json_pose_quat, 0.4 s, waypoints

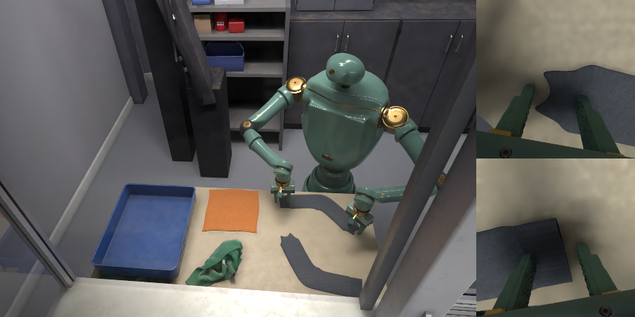R 460 -83 13, -1 2 -100, 56 -83 -2, 47. L 423 269 14, 1 -1 -100, -34 -94 0, 48. Base. Camera 1452 423 1334, -58 -44 -68, -58 82 -4
{"right": {"position": [0.460, -0.083, 0.013], "rotation": [0.010, -0.956, -0.295, 0.002], "gripper": 0.047}, "left": {"position": [0.423, 0.269, 0.014], "rotation": [0.003, 0.985, -0.174, 0.008], "gripper": 0.048}, "base": [0.000, 0.000, 0.000]}

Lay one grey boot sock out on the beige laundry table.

{"right": {"position": [0.459, -0.083, 0.006], "rotation": [0.001, -0.956, -0.295, 0.003], "gripper": 0.038}, "left": {"position": [0.424, 0.268, 0.011], "rotation": [0.001, 0.985, -0.170, 0.004], "gripper": 0.039}, "base": [0.000, 0.000, -0.001]}
